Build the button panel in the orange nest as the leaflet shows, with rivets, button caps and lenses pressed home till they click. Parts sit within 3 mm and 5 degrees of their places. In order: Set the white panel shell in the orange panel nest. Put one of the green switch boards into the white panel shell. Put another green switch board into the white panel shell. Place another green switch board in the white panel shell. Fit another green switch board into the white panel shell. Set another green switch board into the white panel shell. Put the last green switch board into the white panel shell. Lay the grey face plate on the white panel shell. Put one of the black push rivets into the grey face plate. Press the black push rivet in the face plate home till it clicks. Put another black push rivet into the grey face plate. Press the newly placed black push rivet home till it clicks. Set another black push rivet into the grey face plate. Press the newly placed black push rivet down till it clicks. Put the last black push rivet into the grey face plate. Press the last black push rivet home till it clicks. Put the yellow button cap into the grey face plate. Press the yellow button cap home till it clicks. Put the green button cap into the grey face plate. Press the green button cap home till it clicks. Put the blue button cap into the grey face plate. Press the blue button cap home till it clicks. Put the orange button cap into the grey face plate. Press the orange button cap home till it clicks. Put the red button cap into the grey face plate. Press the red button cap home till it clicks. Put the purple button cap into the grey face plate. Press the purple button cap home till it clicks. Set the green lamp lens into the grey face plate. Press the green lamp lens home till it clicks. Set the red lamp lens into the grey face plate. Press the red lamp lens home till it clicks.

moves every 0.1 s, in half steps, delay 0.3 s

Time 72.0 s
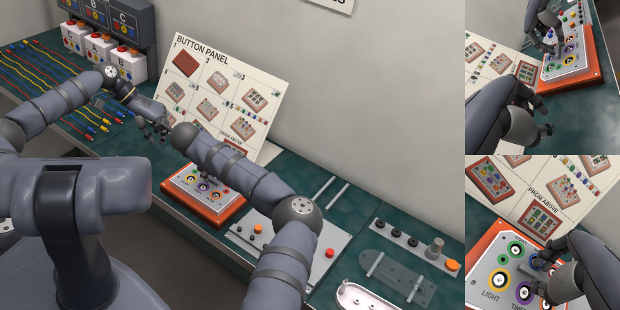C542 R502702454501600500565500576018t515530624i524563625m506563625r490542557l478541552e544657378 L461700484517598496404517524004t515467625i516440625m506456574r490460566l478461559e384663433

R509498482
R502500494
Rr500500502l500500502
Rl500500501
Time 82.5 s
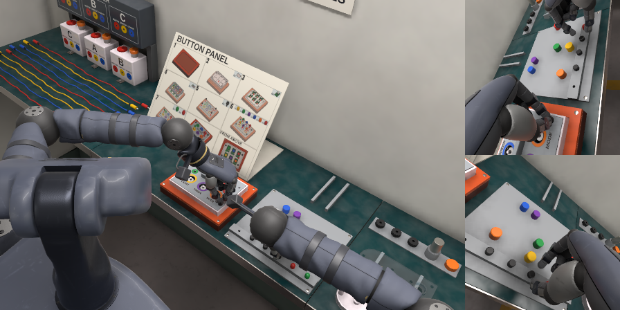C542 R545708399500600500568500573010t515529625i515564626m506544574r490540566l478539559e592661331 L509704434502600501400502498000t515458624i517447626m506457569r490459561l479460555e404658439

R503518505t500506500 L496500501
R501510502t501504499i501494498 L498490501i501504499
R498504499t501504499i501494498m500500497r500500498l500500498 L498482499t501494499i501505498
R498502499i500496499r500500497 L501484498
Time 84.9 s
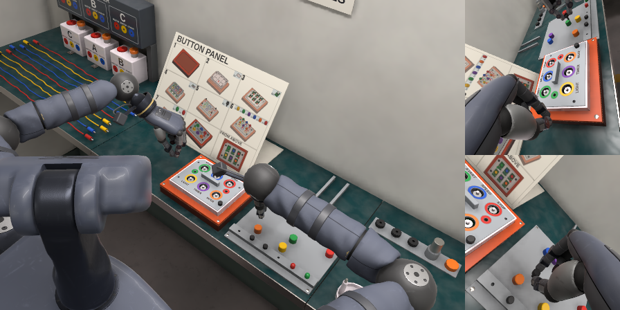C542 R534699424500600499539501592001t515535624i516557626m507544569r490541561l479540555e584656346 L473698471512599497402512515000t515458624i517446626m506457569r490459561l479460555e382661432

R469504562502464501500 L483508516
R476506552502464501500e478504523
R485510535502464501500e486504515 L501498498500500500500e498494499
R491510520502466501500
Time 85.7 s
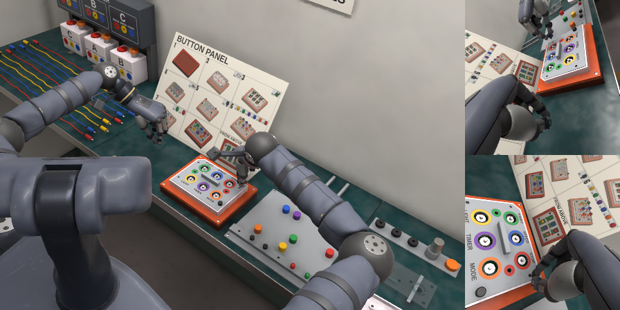C542 R521701449501600500483500599001t515535624i516557626m507544569r490541561l479540555e572659360 L461700484517598496404518523000t515458624i517446626m506457569r490459561l479460555e384662433

R502500499499500502500
R506502500499500510500
R508506500501500519500
R508508500502500523500
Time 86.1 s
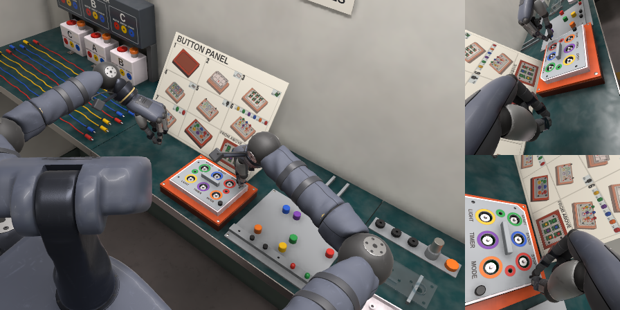C542 R521701450500600500480500598001t515535624i516557626m507544569r490541561l479540555e572659360 L461700484517598496404517523000t515458624i517446626m506457569r490459561l479460555e384662433

R508508500501500521500 Li501503499
R506508500501500513500
R500510500
R498510499
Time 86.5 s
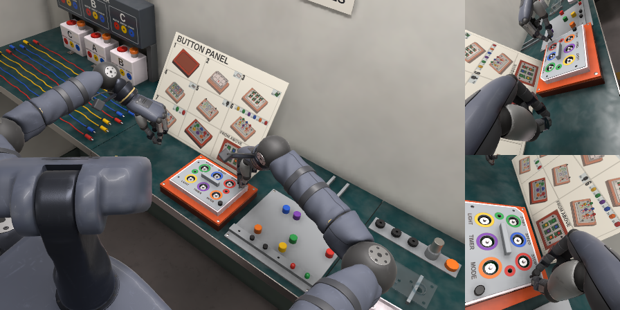C542 R522702450488599501480497598001t515535624i516557626m507544569r490541561l479540555e575663357 L462700484517598496404517523000t515458624i517446626m506457569r490459561l479460555e384662433

R500510500i500497499
R502508501t500501500i500499500
R500506500t500499500i500501500
Rt500498500i500502500
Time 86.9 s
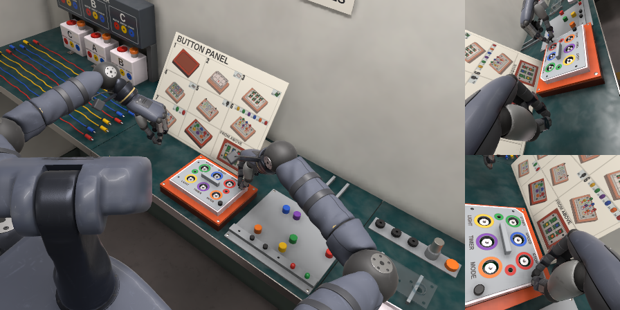C542 R522704450482598501480496598001t515535624i516557626m507544569r490541561l479540555e575666356 L462700484517598496404517523000t515458624i517446626m506457569r490459561l479460555e384662433

Rt500496500i500503500
Rt500496500i499505500
Ri499505500m500500502r500500502l500500502
Rt500499500m500499503r500499503l500499503
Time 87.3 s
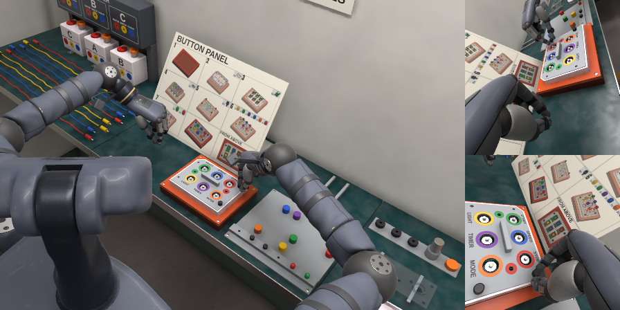C542 R522706450483598501480496598003t515533624i516558626m507544569r490541561l479540555e575667356 L462700484517598496404517523000t515458624i517446626m506457569r490459561l479460555e384662433

R501498498m500499503r500499503l500499504 L502498499
R501488498m500500502r500500502 L515494491499496502500
R503476497500502500500m500500502r500500502 L531490483501492504500
R508474475499514498500 L551490472500492506500
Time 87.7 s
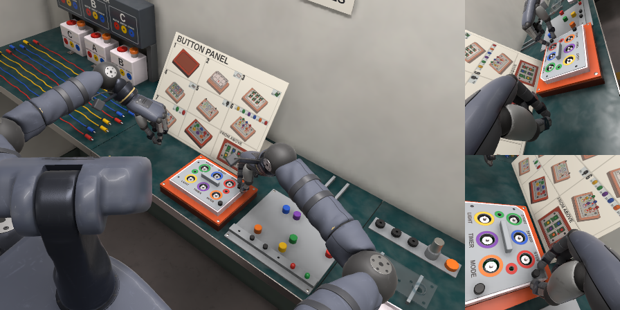C542 R522706450483598501480496598009t515530624i515563626m507543570r490540563l479540557e575667356 L462700484517598496404517523000t515458624i517446626m506457569r490459561l479460555e384662433

R517478451497524495500m499501502 L566494461500492506500
R524484430498528493500e538476456 L578496454502492507500
R528492416496530493500e540480448 L585496452501492504500
R529496410496530493500e536484447 L587498450501492504500
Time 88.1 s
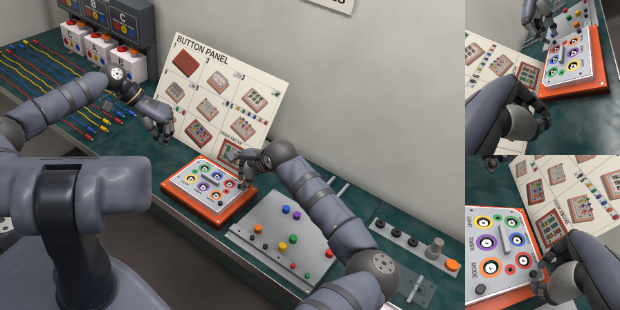C542 R523702448483599501485496599009t515530624i515564626m507543573r490540565l479539559e577665355 L468699481514599496403515519000t515458624i517446626m506457569r490459561l479460555e385662433

R530500409496530493500 L585500450501492504500
R530504409496530493500 L585500450501490504500e549484517
R529508412496530493500 L587500452500490506500e552480514
R524518424496530493500 L587498452500492506500t500497499e561482514
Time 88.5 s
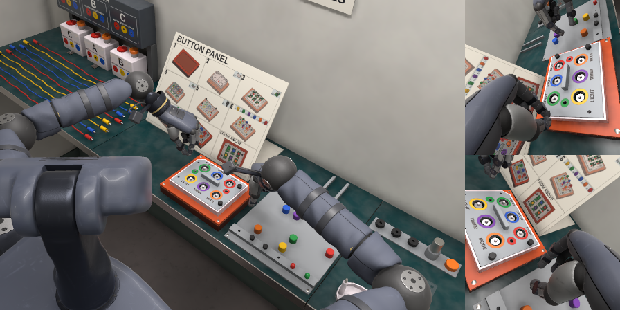C542 R529699430489599502507498600009t515530624i515564626m506544574r490540565l479539559e585661343 L486698470510600498401510513000t515458624i517446626m506457569r490459561l479460555e391660436

R518530437496530493500 L585502450501492504500
R512538460494530492500 L576506455501492504500
R506530483496528493500 L567506464501492504500
R499518496497516495500 L550514474501490504500
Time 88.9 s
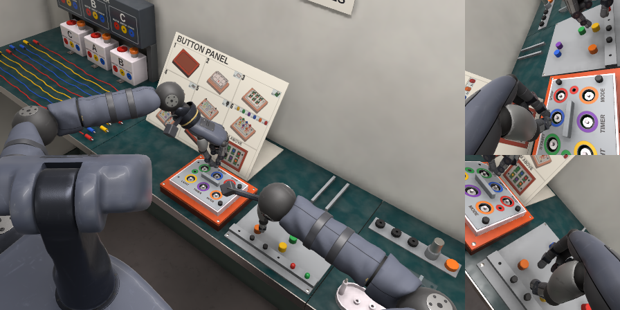C542 R535701411495600503530499595009t515530624i515564626m506544574r490540565l479539559e591660333 L505698459505600499400505506000t515458624i517446626m506457569r490459561l479460555e404657439

R498506499 L531516483501492504500
L513508491501496502500
L503502497
hold
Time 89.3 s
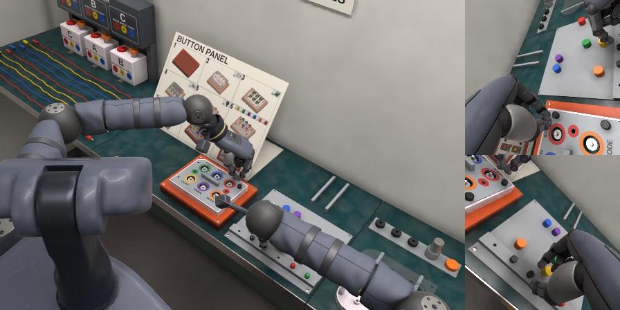C542 R537707406500600501548499588009t515530624i515564626m506544574r490540565l479539559e590663334 L520700451501600500400501500000t515458624i517446626m506457569r490459561l479460555e417655440

hold
hold
hold
R500502500500496500500 L496504499
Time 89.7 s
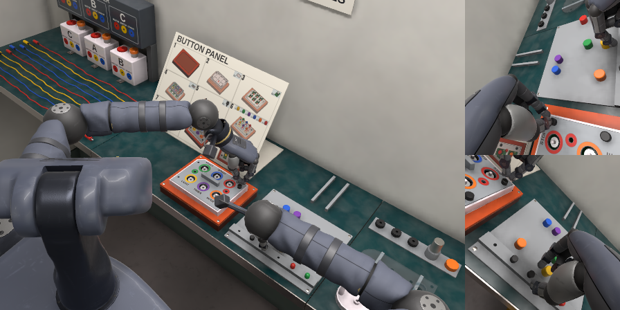C542 R537708406500600500548500588009t515530624i515564626m506544574r490540565l479539559e590663334 L522701450500600500400500498000t515458624i517446626m506457569r490459561l479460555e419655440

R499506502500492500500 L494512498
R499508502500492500500 L496518499
R499508502498492499500 L498522499
R499510502500494500500 L498528499
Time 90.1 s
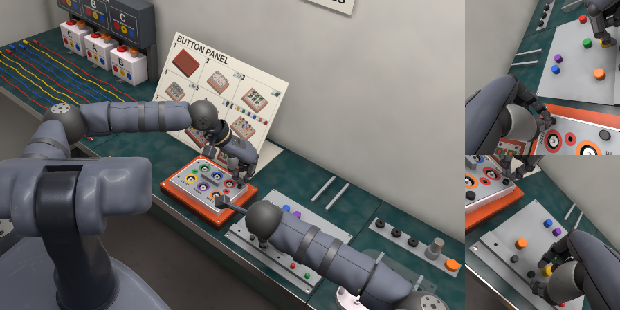C542 R537708406500600500546500589009t515530624i515564626m506544574r490540565l479539559e590663334 L521702450500600500400500498000t515458624i517446626m506457569r490459561l479460555e418656440

R499512502500494500500 L498536499t501496499i500503499e498508499
R501512504 L498536501i500504499
R503514505t500504500i500494499 L496532501t501495499
R503516505t500505500 L498518501497500505500
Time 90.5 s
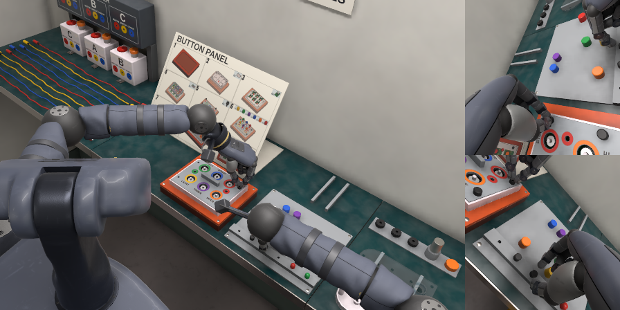C542 R537710406500600500541500591009t515530624i515564626m506544574r490540565l479539559e591664333 L521704449502600501400502498000t514458624i517448625m506457569r490459561l479460555e418657440

R503514505 L497502503t501496499i500503499
R501508502t500501500i500499500 L498490501t501495499i500504499
R500504500t501503499i501497499m500500498r500501499l500500499 L498482499
Rm500500497r500501498l500500498 L500484500t501494499i501506498
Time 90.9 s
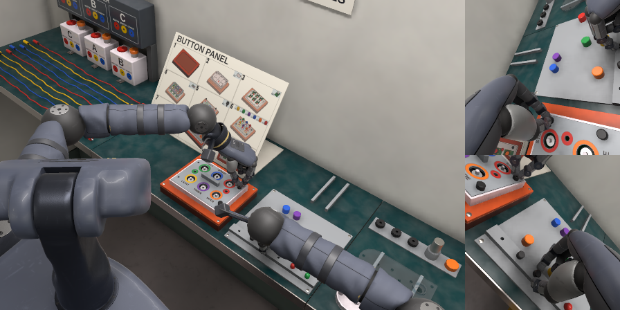C542 R537713406500600500540500592003t515533624i516559625m506544574r490540565l479539559e591665333 L521704449501600500400501498000t514458624i517448626m506457569r490459561l479460555e418656440

Rt500504499i500496499m500500497r500500497l501500497 L500494500
Ri500496499m500500497r500500497
Rm500500497l500501498 L500500500
Rr500501498
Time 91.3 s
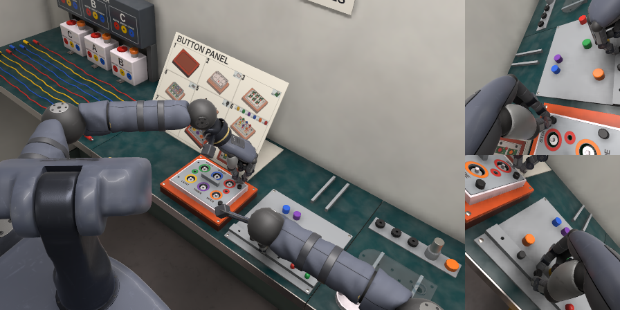C542 R537713406500600500540500592002t515534624i516558625m506544572r490541564l478539558e591666332 L521701450500600500400500498000t514458625i516447626m506457569r490459561l479460555e418655440

hold
R500500500 L498498501
R500488500 L481490511501504498500t501495498i501505498
R500472500e501478502 L461484523500508494500
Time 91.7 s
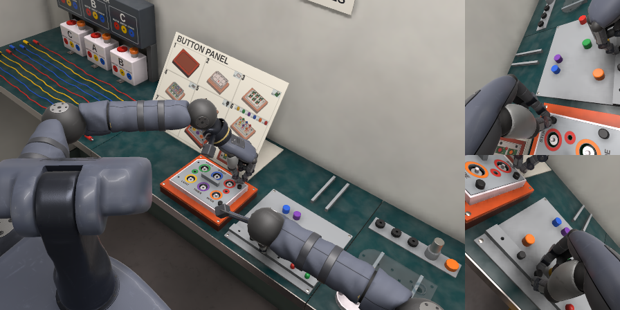C542 R537713406500600500540500592002t515534624i516558625m506544569r490541561l478540555e591666332 L521701450500600500400500498000t514458625i516447626m506457569r490459561l479460555e418655440

R495448505500496500500 L437486535500510494500
R488432515500490500500 L418492545500510494500i501505499
R471436540500486500500 L408498551498510493500t501496499e426510489
R456452565500482500500e472472559 L405500554498510493500
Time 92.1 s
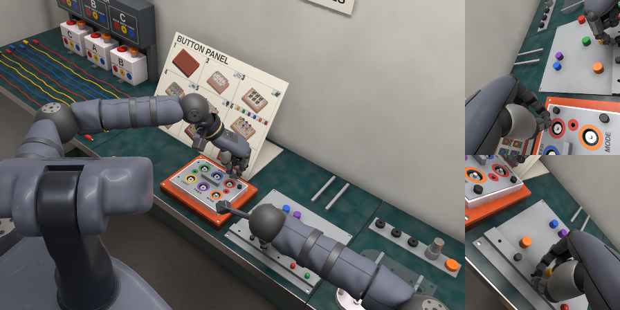C542 R537709406500600500540500592002t515534624i516558625m506544569r490541561l478540555e591663333 L515699453503600500400503502000t514457624i517447626m506457569r490459561l479460555e413655440

R447472579500482500500 L404498558500510494500t501496498
R441488584500482500500 L405500556500510494500t501496498i500504498
R441500586500482500500 L405504554500510494500
R443502586502482501500 L407500555500510494500
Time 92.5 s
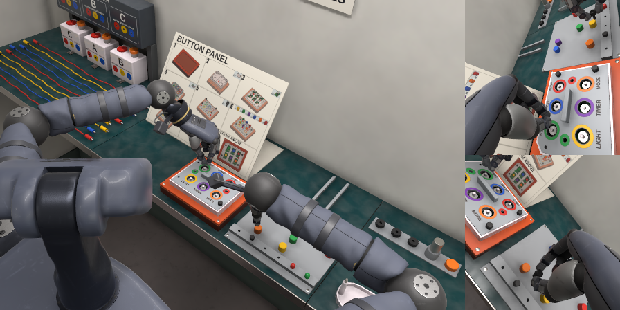C542 R530696417500600500529500596002t515534624i516558625m506544569r490541561l478540555e587657341 L495698465508600499401508509000t514458624i517447626m506457569r490459561l479460555e398657438

R441502586502482501500e443498562 L410502551499510496500i501504499
R441502586502482501500e435496562 L418504545499510496500i501504499
R441500586502482501500e432500557 L437508535500510494500t501497499i501504499
R441500586502482501500e426500555 L456512526500508494500
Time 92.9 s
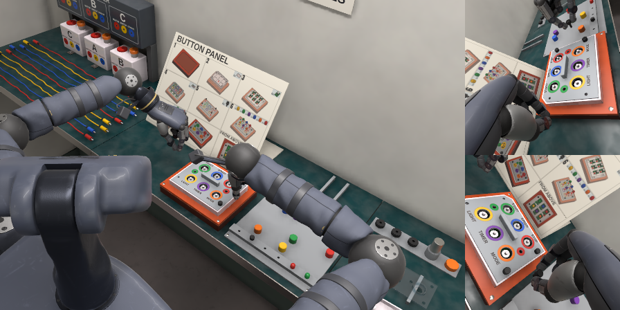C542 R517696436500600499515501599002t515534624i516558625m506544569r490541561l478540555e576656357 L474698477513599498402513517000t514458624i517447625m506457569r490459561l479460555e387660434

R443504586502482501500 L480508513
R443506584502480501500e416494546 L495502503500502500500e502502501
R450510574502482501500e420488537 Le503496503
R459516562502482501500e428500529
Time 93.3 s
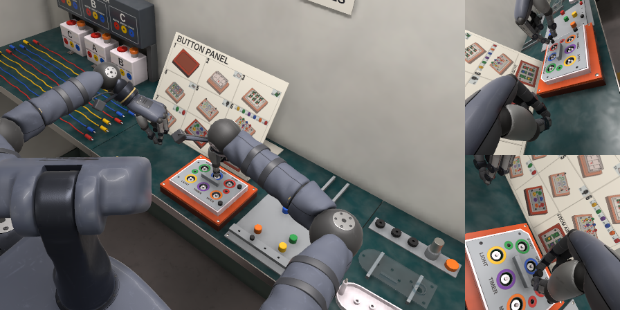C542 R504696456500600499501501600002t515534624i516558625m506544569r490541561l478540555e560655370 L462700484517598496404518523000t514458624i517447626m506457569r490459561l479460555e384662433

R475522541502482501500
R488524522502484501500
R498516508502490501500
hold
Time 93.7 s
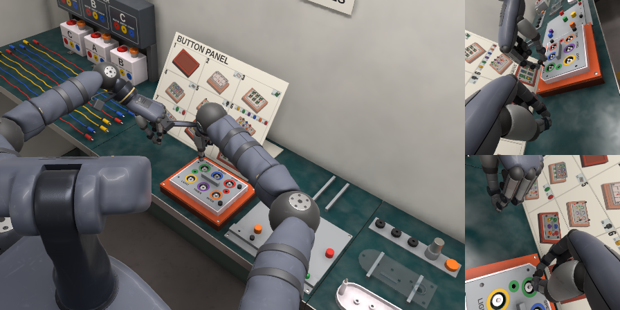C542 R493699471500600499486501599002t515534624i516558625m506544569r490541561l478540555e542654379 L461700484517598496404518523000t514458624i517447626m506457569r490459561l479460555e384662433

Rt501503499i500497499m500500499
hold
R500502500 Li501503499
R500506500502500499500
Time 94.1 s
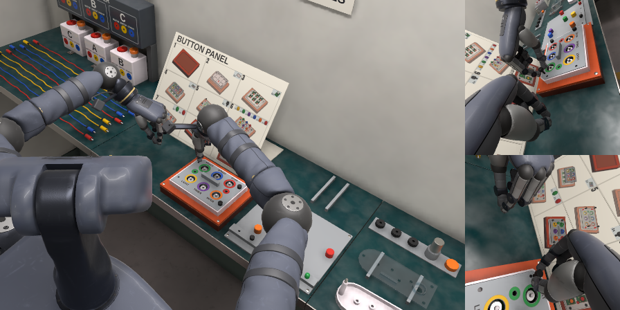C542 R492701472500600500480500598002t515534624i516558625m506544569r490541561l478540555e539657380 L462700484517598496404518523000t514458624i517447626m506457569r490459561l479460555e384662433

R500512500503500497500 Li500503499
R500514500503500497500 Li500503499
R500512500
R500508500
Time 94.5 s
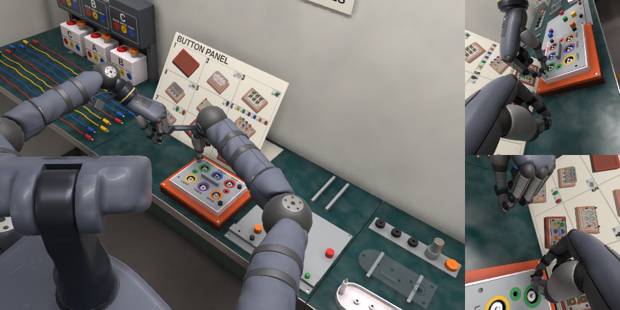C542 R492702473501600501480499598002t515534624i516558625m506544569r490541561l478540555e539657380 L462700484517598496404518523000t515458624i518447626m506457569r490459561l479460555e384662433

R500506500i500498499
R500504500t500501500i500499500
R501504498t500499500i500501500
Rt500498500i500502500
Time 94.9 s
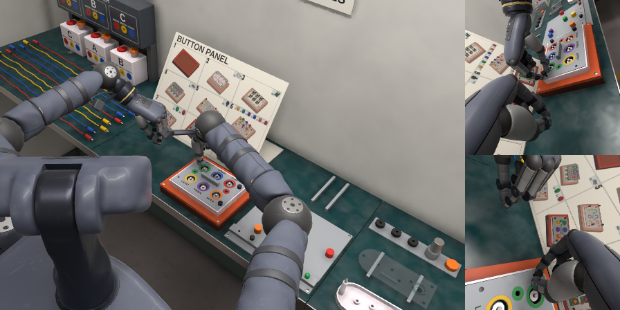C542 R492705473502600502480499598002t515534624i516558625m506544569r490541561l478540555e539658380 L462700484517598496404518523000t515458624i517447626m506457569r490459561l479460555e384662433

Rt500497500i500503500
hold
R500500500t500497500
hold
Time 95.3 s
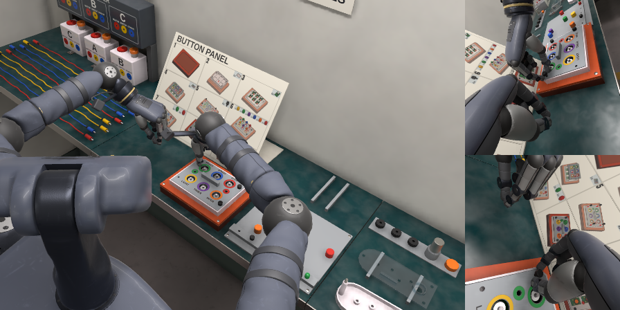C542 R492705473502600502480499598004t515533624i516559625m506544568r490541561l478540555e539659380 L462700484517598496404518523000t515458624i517447626m506457569r490459561l479460555e384662433

hold
R500486500t500498500i499501500 L516498494499494504500t500497498
R503474497500502500500 L534494488500488508500
R514468477500508500500t500500501i499502500m500500502r500500502l500500502 L553494481502486509500
R530470454500516500500i500502500r500499503l501499502 L564496475502486509500
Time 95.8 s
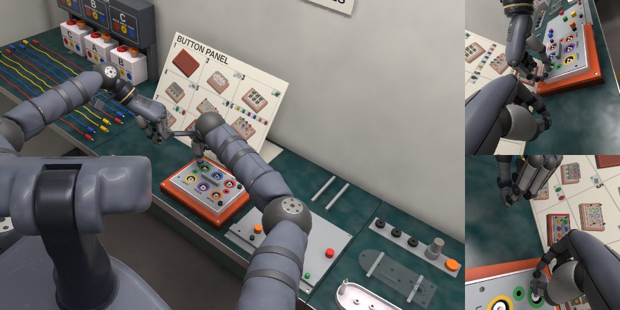C542 R492705473502600502480499598007t515530624i516561625m506544568r490541561l478540555e539659380 L461700484517598496404518523000t515458624i517447626m506457569r490459561l479460555e384662433

R544480433499520502500t500501500i500502500m500500502l501499503 L578496471502486509500
R550490420499520502500i500502500m500500502r500500502e585480458 L585498468502488509500
R553496415498520501500m500500502r500500502l500500502 L580502471502488509500e540486514
R554500413498520501500m500500502r500500502 L566504476502486509500e540482514
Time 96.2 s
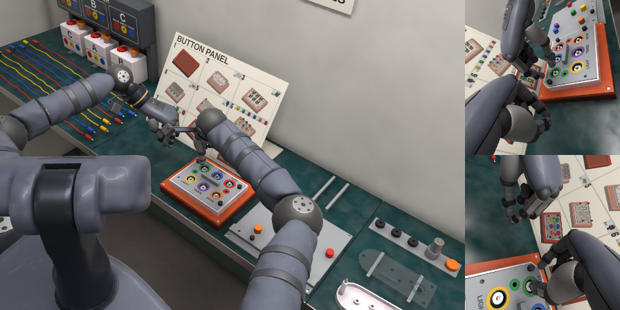C542 R495699468502600502487499599009t515529625i515562625m506544570r490541563l478540557e546656378 L472699480511599498402511514000t514458623i517447626m506457569r490459561l479460555e387661434

R551500414498520499500 L548506481502486509500e532484510
R553500415498518499500m500500501 L533508486500488508500
R553500415498518499500m500499501 L516504494501492504500
R554502413498520501500
